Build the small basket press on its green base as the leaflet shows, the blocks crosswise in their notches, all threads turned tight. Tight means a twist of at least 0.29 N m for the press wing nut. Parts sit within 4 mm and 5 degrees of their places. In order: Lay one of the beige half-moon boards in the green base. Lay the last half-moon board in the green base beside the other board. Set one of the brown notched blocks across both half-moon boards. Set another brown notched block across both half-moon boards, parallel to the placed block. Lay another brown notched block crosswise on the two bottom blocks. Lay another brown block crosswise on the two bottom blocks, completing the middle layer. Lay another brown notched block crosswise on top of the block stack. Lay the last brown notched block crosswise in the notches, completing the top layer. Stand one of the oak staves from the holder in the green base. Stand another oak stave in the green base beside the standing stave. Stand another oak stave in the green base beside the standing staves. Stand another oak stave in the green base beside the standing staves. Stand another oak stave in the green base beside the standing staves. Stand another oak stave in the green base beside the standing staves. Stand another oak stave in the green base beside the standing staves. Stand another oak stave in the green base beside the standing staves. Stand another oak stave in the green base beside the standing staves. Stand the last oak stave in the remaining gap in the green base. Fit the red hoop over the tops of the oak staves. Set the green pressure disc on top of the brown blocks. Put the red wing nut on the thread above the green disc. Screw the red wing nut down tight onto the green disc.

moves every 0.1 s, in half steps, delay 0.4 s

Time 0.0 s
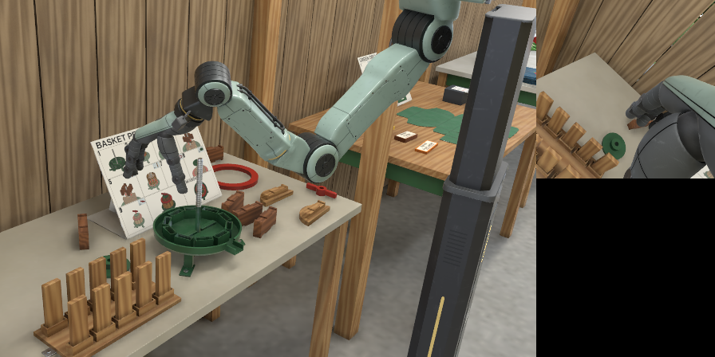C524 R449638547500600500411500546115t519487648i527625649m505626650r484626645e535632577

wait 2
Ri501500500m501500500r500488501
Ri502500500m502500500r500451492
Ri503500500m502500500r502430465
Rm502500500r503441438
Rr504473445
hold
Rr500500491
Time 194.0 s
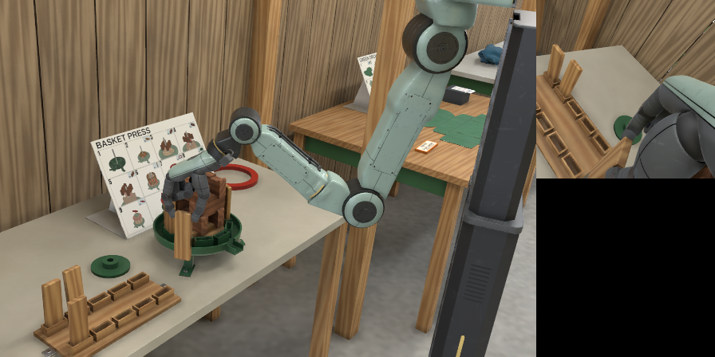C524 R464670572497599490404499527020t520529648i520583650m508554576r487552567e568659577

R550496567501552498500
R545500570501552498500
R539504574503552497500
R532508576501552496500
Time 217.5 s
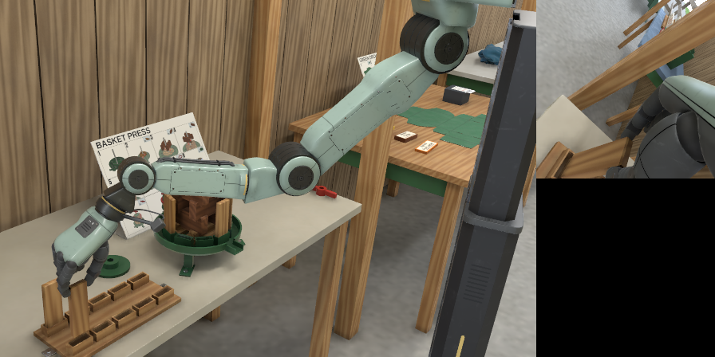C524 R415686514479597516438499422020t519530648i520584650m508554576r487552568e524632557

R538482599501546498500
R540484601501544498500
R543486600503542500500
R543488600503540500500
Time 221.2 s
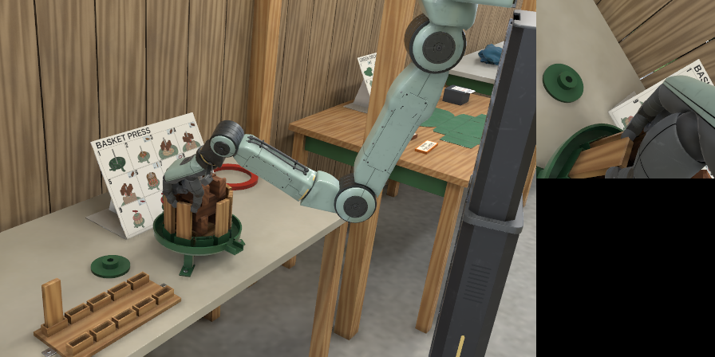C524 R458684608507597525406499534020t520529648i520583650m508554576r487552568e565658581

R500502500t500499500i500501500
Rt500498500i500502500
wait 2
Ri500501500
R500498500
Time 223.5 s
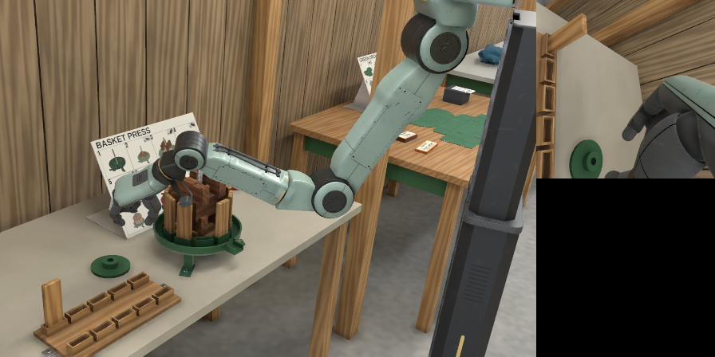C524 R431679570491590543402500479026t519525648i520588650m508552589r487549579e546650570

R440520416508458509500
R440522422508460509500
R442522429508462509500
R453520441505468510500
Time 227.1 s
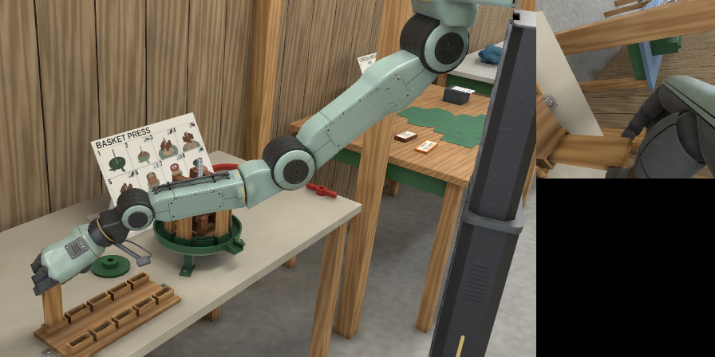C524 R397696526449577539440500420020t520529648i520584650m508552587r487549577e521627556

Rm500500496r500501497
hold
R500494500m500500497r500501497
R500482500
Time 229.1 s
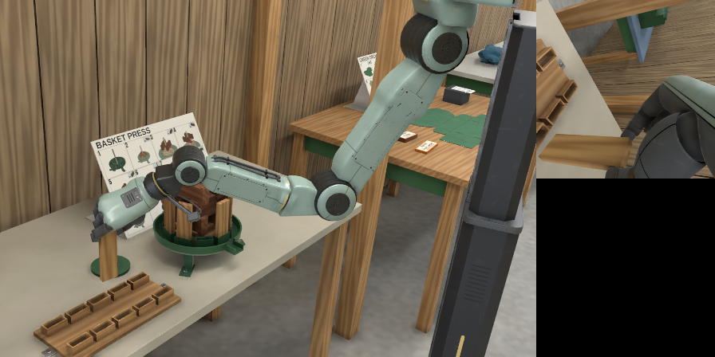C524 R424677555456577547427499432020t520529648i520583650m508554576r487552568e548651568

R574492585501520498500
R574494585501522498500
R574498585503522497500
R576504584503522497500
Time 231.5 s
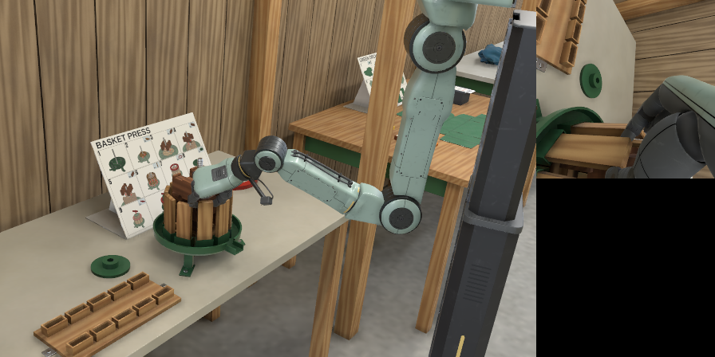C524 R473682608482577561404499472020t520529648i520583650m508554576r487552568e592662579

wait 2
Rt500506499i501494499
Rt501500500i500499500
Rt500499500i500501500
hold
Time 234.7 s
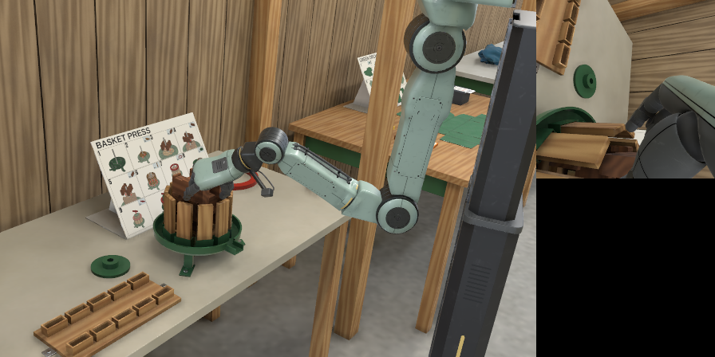C524 R472676608482577561404499472059t519504651i519611651m508553588r487549578e590662579

R503496500t500503501i500498501
R519482506497504500500t500508501i500491501
R538466517493510499500t500511501i500488501
R558454531491514498500t500512500i500487500
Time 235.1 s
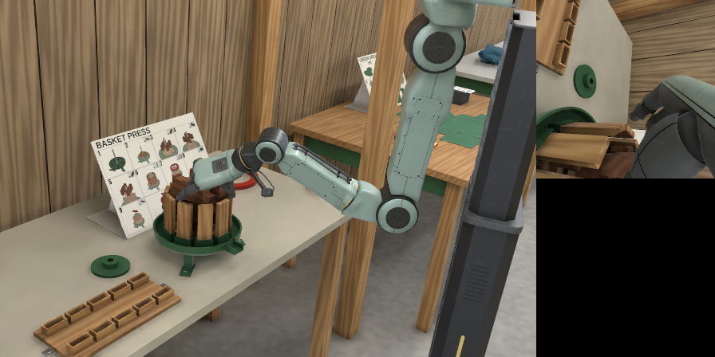C524 R472676608482577561404499472082t520487647i520625648m508553590r487548580e590662579

R572450549487520497500t500511500i500490500
R573462566484526497500t500511500i500490500
R567482582483528496500t500509499i500490495
R554504594481530497500t500510493i500489489
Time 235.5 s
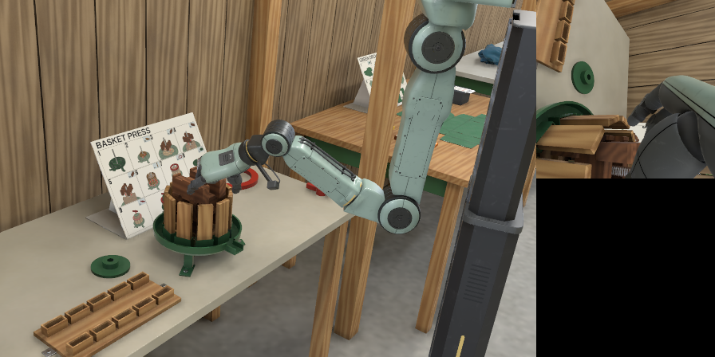C524 R478671610485579559403498477067t520497649i520614650m508553590r487548580e592662579

R543520600480532499500t501511485i501490484
R535534604480534499500t502510483i502491486
R526542604482534500500t502507487i502492492
R517550602482532503500t501507494i501497497
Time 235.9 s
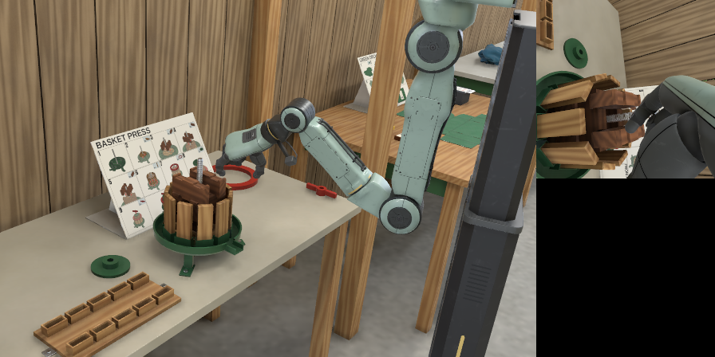C524 R494665625496586550400498495046t520510648i520599647m508553590r487548580e594662579

R510556601480532504500i500497500
R506562597482534506500t500502499i500499500
R500566595483534507500
R497572590483530507500t500501500
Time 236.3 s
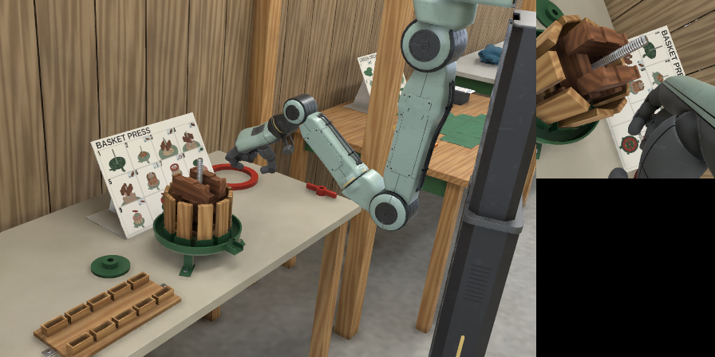C524 R502673647506593535402499520028t522523630i522587631m508553590r487548580e590662582

R495576585485528508500
R495580580487528509500t500501500
R494580574489526509500
R496566557493520508500
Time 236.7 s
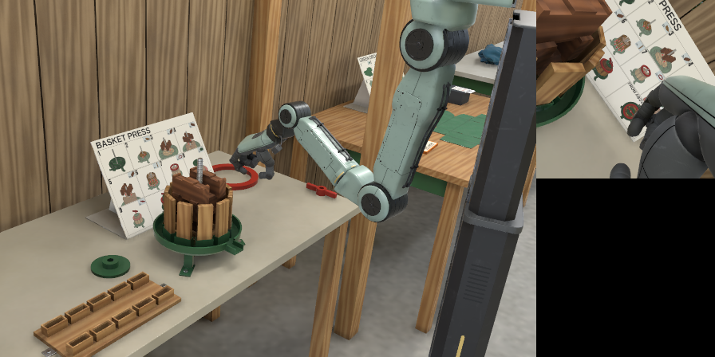C524 R503688668509598519410500543024t522526629i522585631m508553590r487548580e584661589

R499546538498512506500
R500522518500506503500
R500506506
hold
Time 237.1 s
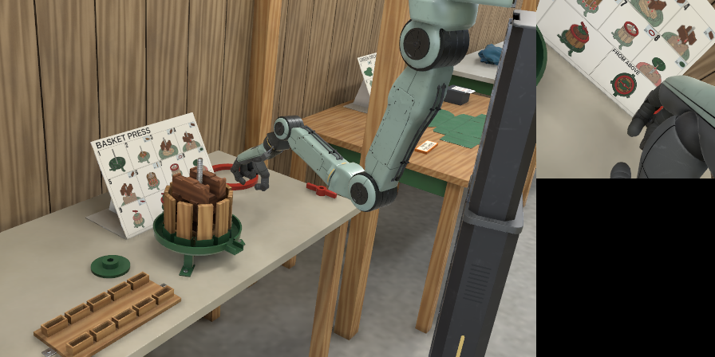C524 R502705684506600506420501560022t522527629i522585631m508553590r487548580e579659598

hold
hold
B505500496
B514500490
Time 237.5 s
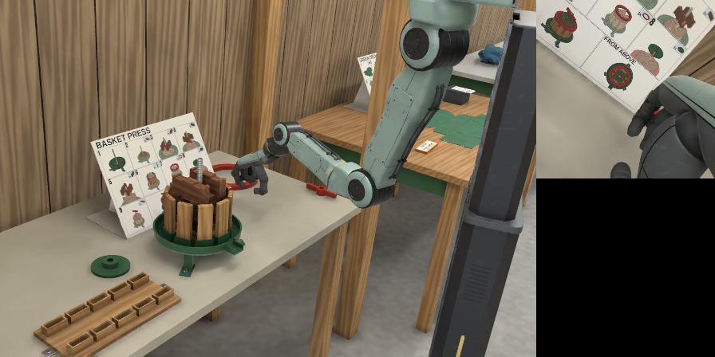C524 R502709688504600505423500563022t522527629i522585631m508553590r487548580e577658601

B523500483
B532499477
R496502505 B540499471
B547499467
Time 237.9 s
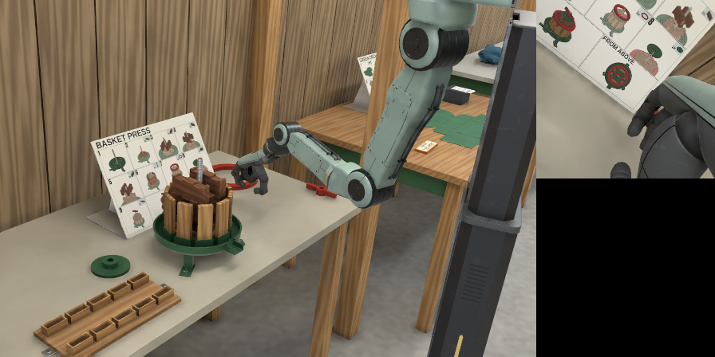C524 R502709689504600505423500564022t522527629i522585631m508553590r487548580e577658601

B552498463
B556498459
B558498460
B559498459
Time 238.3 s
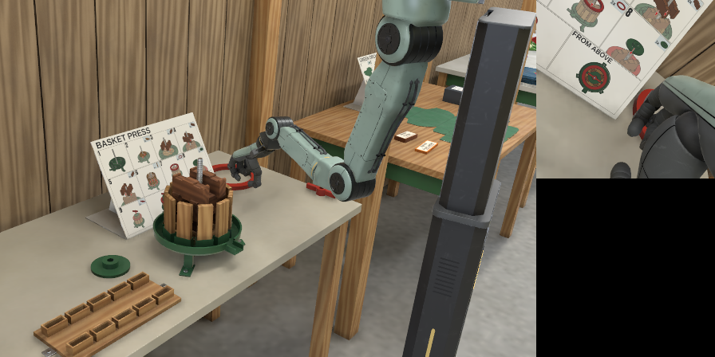C524 R496709703504600505428500570022t522527629i522585631m508553590r487548580e566658609

B558498459
B555498460
R503500500 B551498463
B545498468
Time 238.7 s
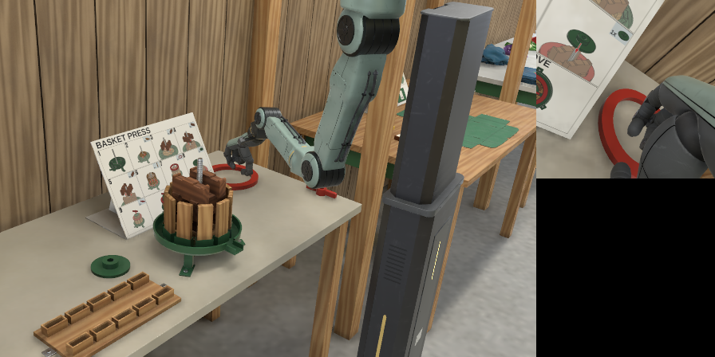C524 R490709727505600504437500578022t522527629i522585631m508553590r487548580e549658624

B538499474
B531499480
R500498497 B522499485
R498498496 B511500492
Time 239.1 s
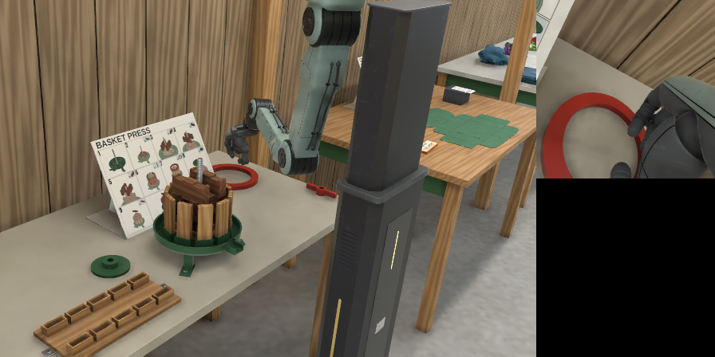C524 R488709751506600503447500585022t522527629i522585631m508553590r487548580e533658642

hold
hold
hold
hold
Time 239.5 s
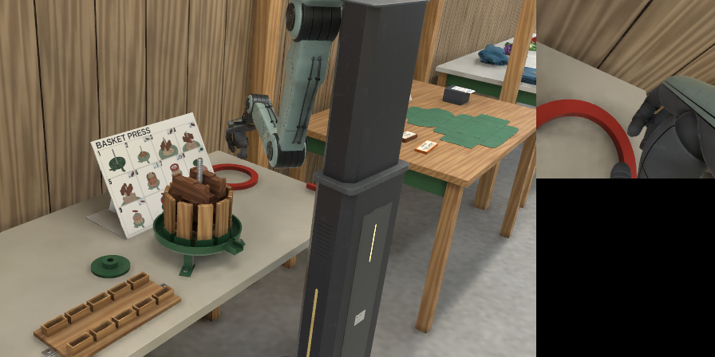C524 R488710762506600503452500588022t522527629i522585631m508553590r487548580e526658653

hold
R481524531497506503500
R463544561498510506500
R458548570498510506500
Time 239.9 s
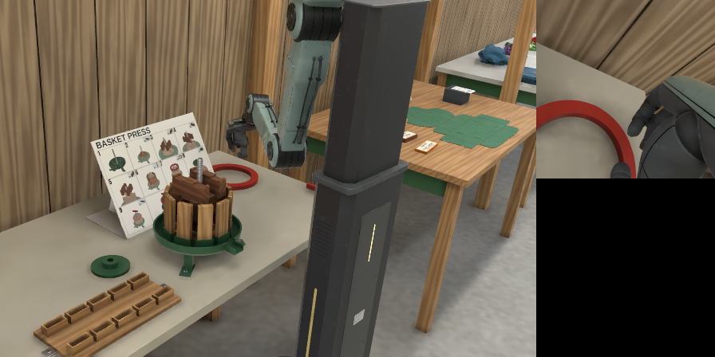C524 R488709762506600503452500588022t522527629i522585631m508553590r487548580e525658653

R461546564498510506500
R467540553499510504500
R482520530502506504500
hold
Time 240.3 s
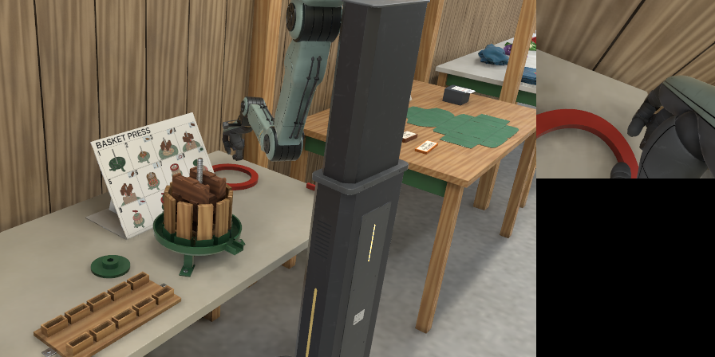C524 R483716770503600501457500590022t522527629i522585631m508553590r487548580e523656660

R500498500
hold
R500504500
R500510500
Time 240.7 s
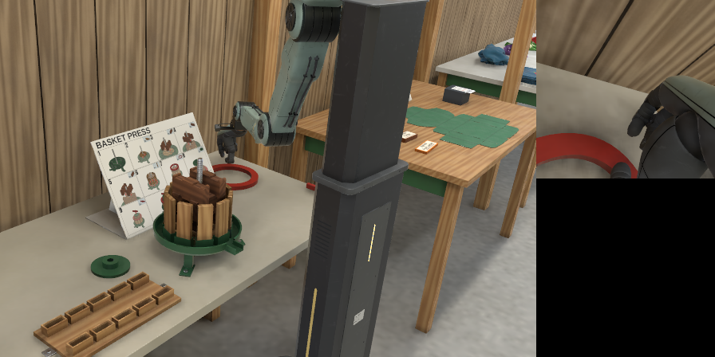C524 R477723780500600499462501592022t522527629i522585631m508553590r487548580e518650673

R500516500
R500522500
R501526498
R500524500
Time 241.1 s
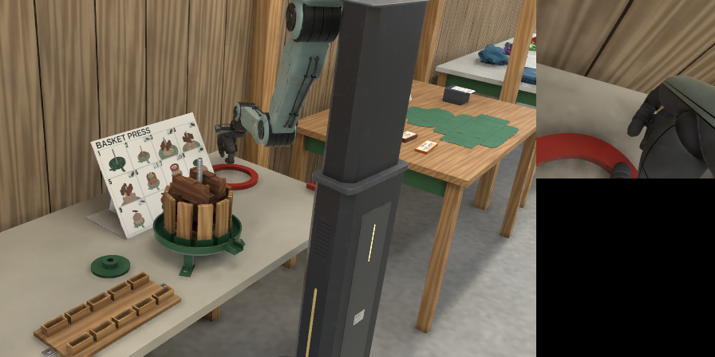C524 R477723779500600500462500592022t522527629i522585631m508553590r487548580e518650672

R500522500
R500516500
R500512500
R500506500
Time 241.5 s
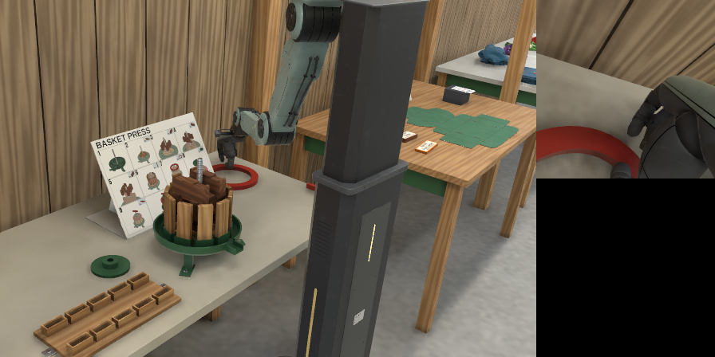C524 R477728779500600500462500592022t522527629i522585631m508553590r487548580e518649674

R500504500
R500504500
hold
hold
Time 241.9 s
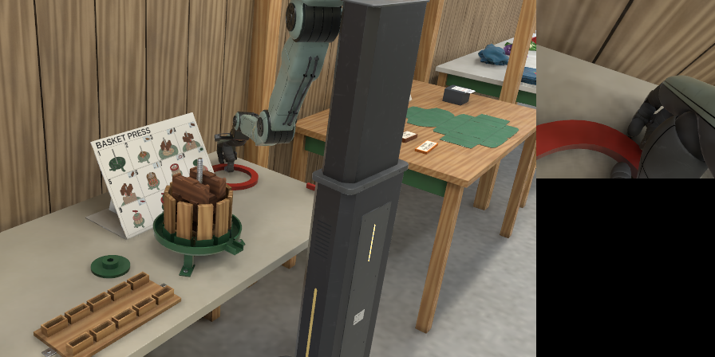C524 R477731780500600500462500592022t522527629i522585630m508553590r487548580e517649675

Rt500502500i500498501
Rt500505500i500496501
Ri500495500
Ri501495500
Rt500502500i501495500
Rt500499500i501495501
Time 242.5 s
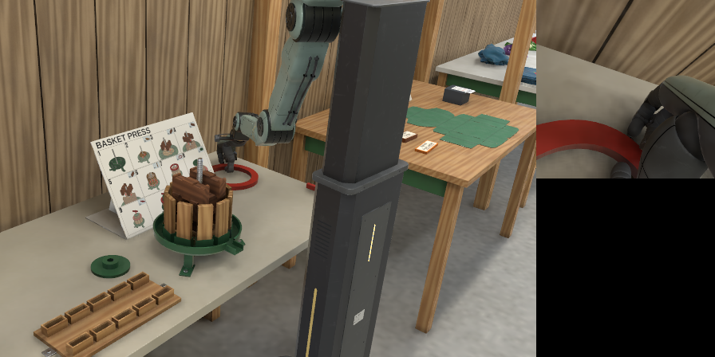C524 R477732780500600500462499592021t522528629i523584630m508553590r487548580e517649675

Rt500497500i500496501
Ri500496501
Ri500495500
Rt500499500i501495500
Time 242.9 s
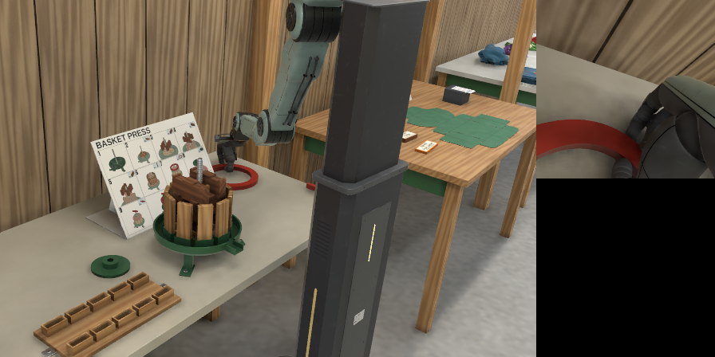C524 R477732780500600500462500592014t522532629i524578630m508553590r487548580e517649675

Rt500501500i500499500
Rt501510497i502493496m500500498r500500498
Rt502519493i503486491m500499496r500500496
Rt502522490i504481488
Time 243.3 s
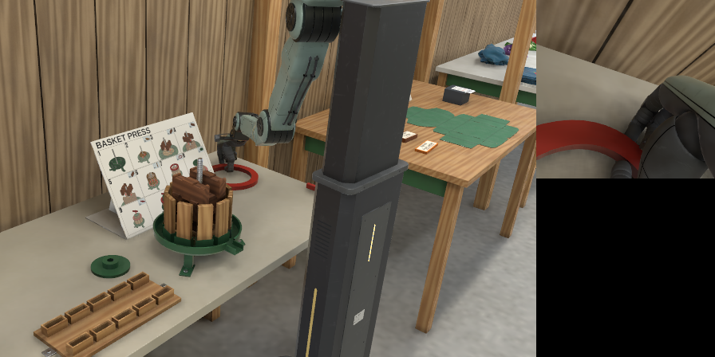C524 R477732780500600500462500592014t522530629i524573631m508553590r487548580e517649675

Rm500500496r500500496
Rt502522489i504477487m500500496r500500497
Rm500500496r500500497
Rm500500496r500501497
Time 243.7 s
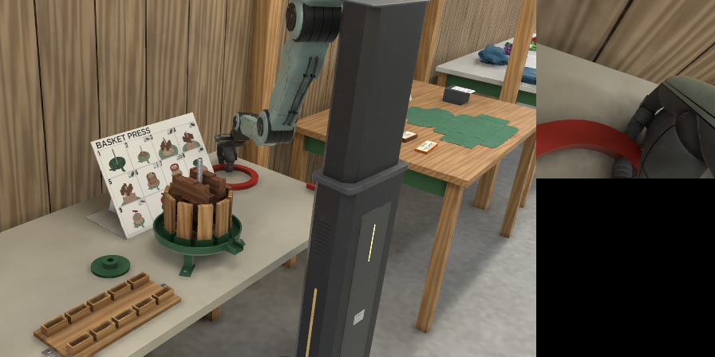C524 R477732779500600500462500592010t523534629i525572630m508552587r487549577e517649675

hold
Ri505477486m500500496r500501497
hold
Rm500501497r500501497
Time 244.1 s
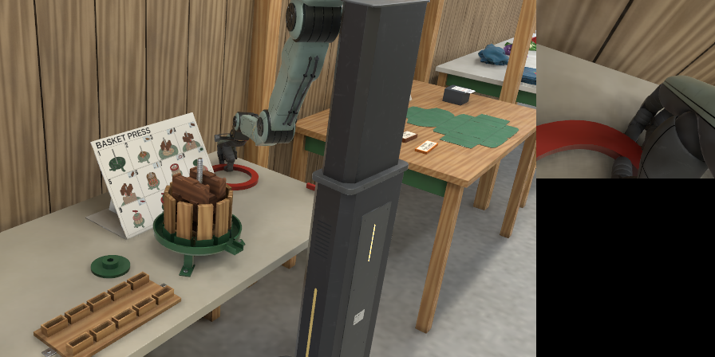C524 R477731779500600500462500592009t523534630i524572631m508552582r487549573e517649675

hold
hold
R500498500m500501499r499501499
R500494500
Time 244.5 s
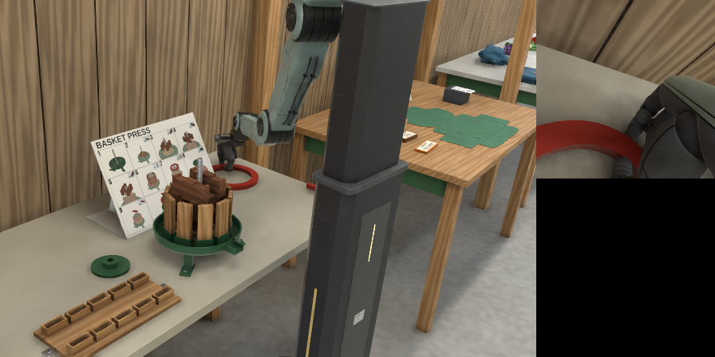C524 R477731779500600500462500592009t523534630i524572631m508552578r487550570e517649675

R499488502
R499480502
R500472500
R500468500
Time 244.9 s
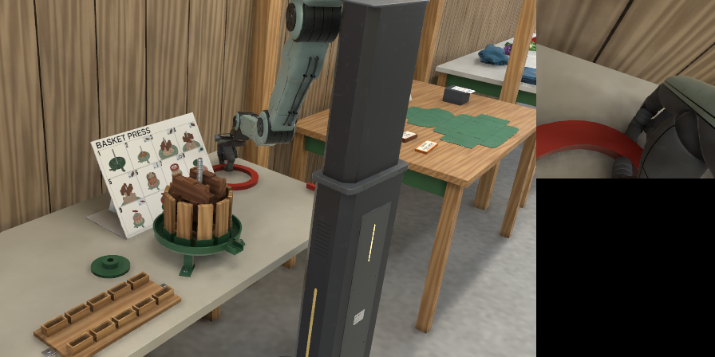C524 R477731779500600500462500592010t523534630i524572631m508554576r486551568e517649675

R500458500
R504446498498498499500
R511426494497492497500
R516408487497486497500
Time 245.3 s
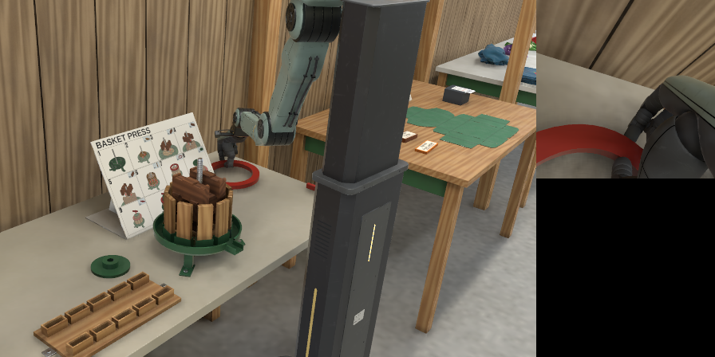C524 R477727779500600501462499592010t523534630i524572631m508554576r486551567e518650673

R517398480496484499500
R515394473494486498500
R506390468494488498500
R497392461494490498500
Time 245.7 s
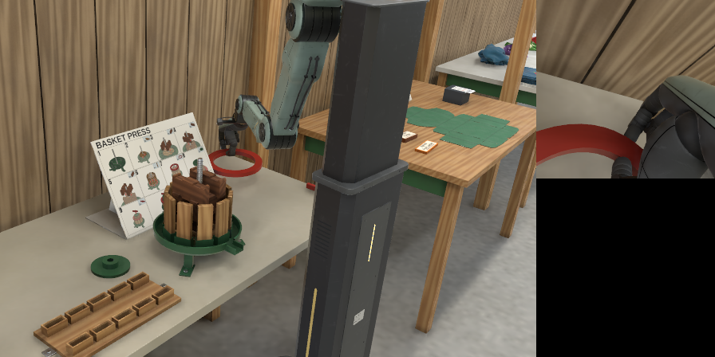C524 R478713779501600501458500591010t523534630i524572631m508554576r486551567e519651670

R487396457494490498500
R477398453495492496500
R464402453497492497500
R452408451496492499500
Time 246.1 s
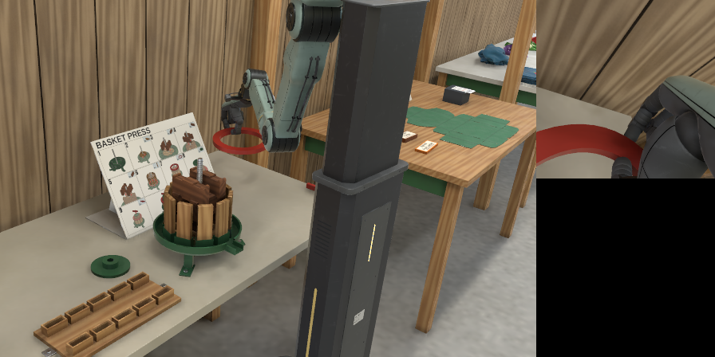C524 R481689772502600500449501586010t523534630i524572631m508554576r486551567e521653668

R438418452494492498500
R424428456494492498500
R412440458494490498500
R404450462497490497500
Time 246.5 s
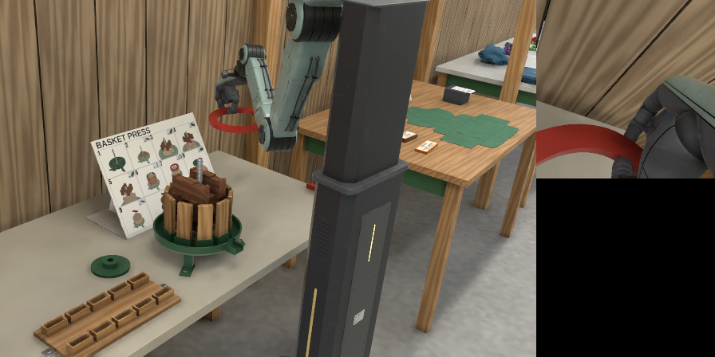C524 R475668762503600500444502583010t522534630i524572631m508554576r486551567e519652668

R395460465497490497500
R393468468496492499500
R391474470497494500500
R397480472498494499500
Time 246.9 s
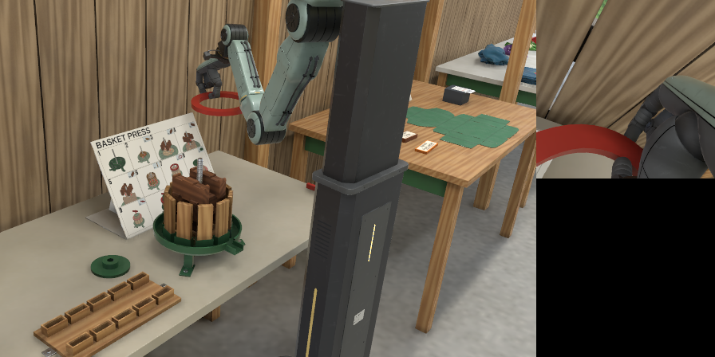C524 R458653752504600498439504579010t522534630i524572631m508554576r486551567e510649672

R417484476
R444488486
R474494493499498502500
R494496498
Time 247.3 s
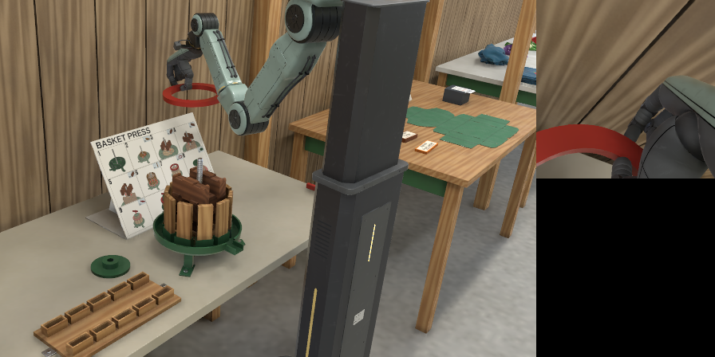C524 R434647745506600497435506576010t522534630i524572631m508554576r486551567e497643674

hold
hold
R500500500
R500500500498500499500t501522487
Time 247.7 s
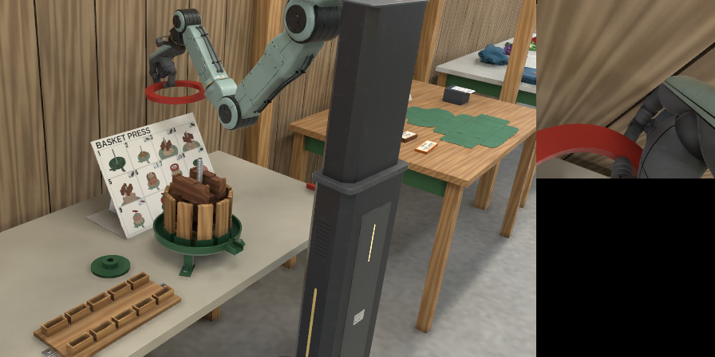C524 R423645742506600497433506574010t523534630i524572631m508554576r486551567e489639675

B498500502
B491500506
B482500512
B472500518
